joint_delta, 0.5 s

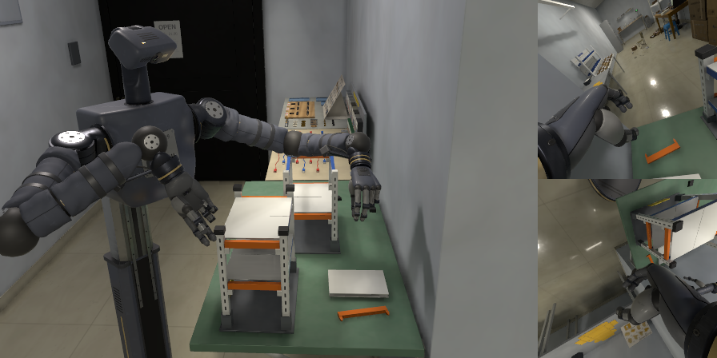R joints 75 51 -55 126 74 -91 -84, 506 -178 435, 86 -10 -51, -38 55 -75, 40, tips 15 19 124, 24 74 125, 6 74 126, -10 40 66, -21 39 60. L joints 39 58 -28 91 96 -60 -31, 581 301 318, 11 -28 -95, -70 66 -27, 39, tips 15 -20 124, 24 -74 125, 7 -74 125, -10 -40 66, -22 -39 60. Torso joints 858. Base. Camera 1224 -759 903, -63 69 -36, 75 66 -4

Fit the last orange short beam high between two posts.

R500500500500500500500501t500500500i500500500m500501500r500500499l500500500 L484467457470420529503500t500500500i500500500m500500500r500500499l500499500 B500500500
